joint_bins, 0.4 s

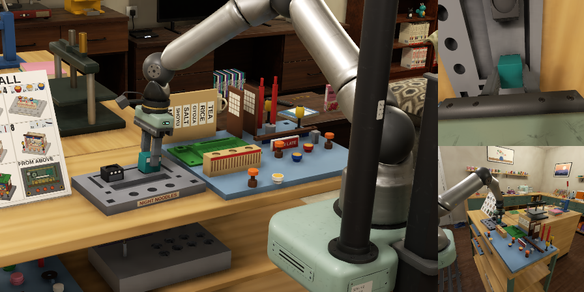R joints 3 50 39 91 -31 48 -49, 568 245 56, -1 11 -99, 100 7 0, 35. Torso joints 579. Base. Camera -898 950 701, 80 -49 -35, -51 -86 4

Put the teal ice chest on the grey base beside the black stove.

118 128 120 125 122 134 135 0 128 128 128 128
